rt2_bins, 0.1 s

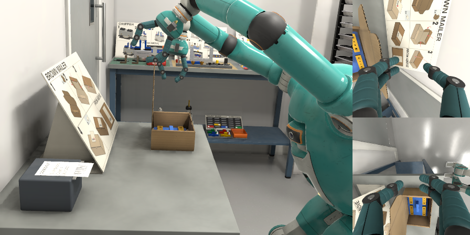R 567 -265 172, 14 -1 -99, -99 0 -14, 33, tips 0 -25 145, 12 25 146, -12 25 146. L 667 -6 300, 70 -1 -71, 71 0 70, 50, tips 0 34 145, 12 -33 147, -12 -33 146. Base. Camera 621 1230 451, -5 -96 -28, -100 4 5

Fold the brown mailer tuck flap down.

0 128 128 128 128 128 128 187 128 128 128 128 128 128 128 128 128 127 129 124 128 128 128 154 128 128 128 128 128 128 128 128 128 128 128 128
